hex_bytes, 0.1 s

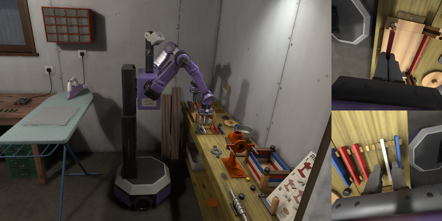R 311 692 1474, 0 100 -1, -100 0 -9, 24. L 269 609 1749, 0 100 0, 100 0 9, 6. Base. Camera 760, 1 38 93, 100 -4 0

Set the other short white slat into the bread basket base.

80080087B800800800BDC8057FB86D800800800FFF800800800
